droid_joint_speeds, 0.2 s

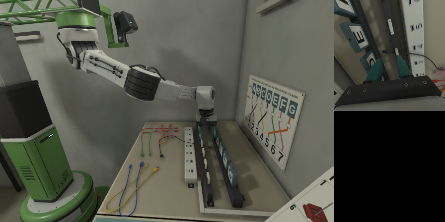R joints 40 76 -110 97 70 -72 -20, 871 29 95, 5 0 -100, -99 11 -5, 40. Torso joints 505. Base. Camera 751 -680 514, -10 93 -36, 99 9 -6

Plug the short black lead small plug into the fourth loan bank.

[-0.01, -0.15, 0.13, -0.02, -0.21, -0.21, 1.31, 0.57, 0.000, 0.000, 0.000, 0.00]
